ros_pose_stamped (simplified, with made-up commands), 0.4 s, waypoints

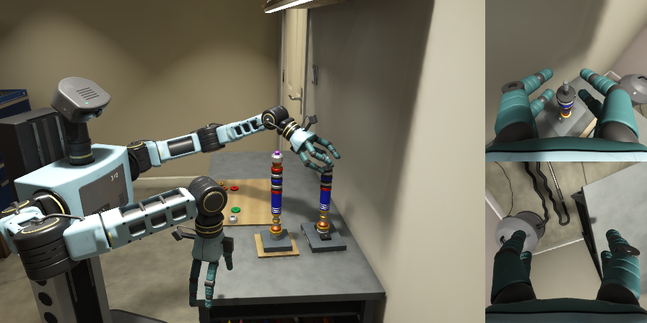R 529 -173 108, 0 0 -100, 0 100 0, 112, tips 19 -66 131, 19 66 131, -19 66 131, -19 -66 131. L 742 233 270, 81 -30 -50, -35 -94 -1, 38, tips 19 28 131, 19 -27 131, -19 -28 131, -19 28 132. Base. Camera 810 -774 658, -30 88 -36, 95 31 -2
right_pose: {position: {x: 0.5295, y: -0.1733, z: 0.1081}, orientation: {x: 0.000, y: -1.000, z: 0.000, w: 0.001}}
right_gripper: {position: 0.1117}
right_thumb: {thumb_x: 0.0186, thumb_y: -0.0658, thumb_z: 0.1312}
right_index: {index_x: 0.0186, index_y: 0.0657, index_z: 0.1312}
right_middle: {middle_x: -0.0186, middle_y: 0.0657, middle_z: 0.1312}
right_ring: {ring_x: -0.0186, ring_y: -0.0657, ring_z: 0.1312}
left_pose: {position: {x: 0.7420, y: 0.2334, z: 0.2695}, orientation: {x: 0.852, y: -0.155, z: 0.493, w: 0.086}}
left_gripper: {position: 0.0382}
left_thumb: {thumb_x: 0.0186, thumb_y: 0.0277, thumb_z: 0.1314}
left_index: {index_x: 0.0186, index_y: -0.0268, index_z: 0.1313}
left_middle: {middle_x: -0.0186, middle_y: -0.0277, middle_z: 0.1313}
left_ring: {ring_x: -0.0186, ring_y: 0.0279, ring_z: 0.1315}
base: {forward: 0.0000, left: 0.0000, turn_left: 0.000}

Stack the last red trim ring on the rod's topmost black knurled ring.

right_pose: {position: {x: 0.5298, y: -0.1729, z: 0.1087}, orientation: {x: 0.000, y: -1.000, z: 0.000, w: 0.001}}
left_pose: {position: {x: 0.7309, y: 0.2376, z: 0.2691}, orientation: {x: 0.852, y: -0.156, z: 0.493, w: 0.087}}
left_gripper: {position: 0.0425}
left_thumb: {thumb_x: 0.0186, thumb_y: 0.0290, thumb_z: 0.1314}
left_index: {index_x: 0.0186, index_y: -0.0289, index_z: 0.1313}
left_middle: {middle_x: -0.0186, middle_y: -0.0291, middle_z: 0.1313}
left_ring: {ring_x: -0.0186, ring_y: 0.0294, ring_z: 0.1314}
base: {forward: 0.0002, left: -0.0002, turn_left: 0.000}
